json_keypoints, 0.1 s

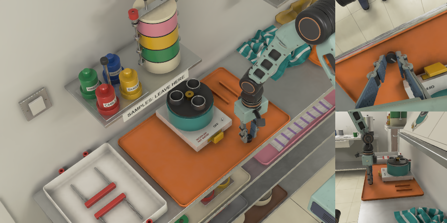R 444 24 37, -1 1 -100, 18 98 0, 27. Base. Camera -203 831 1474, 50 -37 -78, -66 -75 -7
{"arm": {"points": [445.4, 23.7, 156.7, 440.0, 1.4, 36.6, 448.2, 47.3, 36.8]}, "base": [0.0, 0.0, 0.000]}

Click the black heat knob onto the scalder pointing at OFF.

{"arm": {"points": [445.9, 23.7, 159.7, 441.4, 6.1, 39.6, 447.8, 42.5, 39.8]}, "base": [-0.1, 0.1, 0.000]}
